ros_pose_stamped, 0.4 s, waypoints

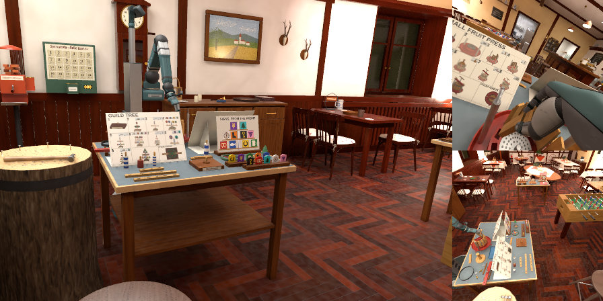R 112 -530 972, 23 -21 -95, -24 -96 15, 12, tips 15 28 124, 15 64 125, 7 45 63. Base. Camera -639 -2695 1311, 45 86 -25, 89 -45 5
pose: {position: {x: 0.1118, y: -0.5300, z: 0.9723}, orientation: {x: 0.981, y: -0.113, z: 0.127, w: 0.090}}
gripper: {position: 0.0118}
thumb: {thumb_x: 0.0154, thumb_y: 0.0277, thumb_z: 0.1245}
index: {index_x: 0.0151, index_y: 0.0639, index_z: 0.1251}
middle: {middle_x: 0.0068, middle_y: 0.0451, middle_z: 0.0628}
base: {forward: 0.0000, left: 0.0000, turn_left: 0.000}

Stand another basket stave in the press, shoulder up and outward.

pose: {position: {x: 0.1163, y: -0.5365, z: 0.9503}, orientation: {x: 0.982, y: -0.109, z: 0.127, w: 0.089}}
gripper: {position: 0.0000}
thumb: {thumb_x: 0.0163, thumb_y: 0.0371, thumb_z: 0.1224}
index: {index_x: 0.0168, index_y: 0.0554, index_z: 0.1234}
middle: {middle_x: 0.0068, middle_y: 0.0452, middle_z: 0.0628}
base: {forward: -0.0002, left: 0.0000, turn_left: 0.000}
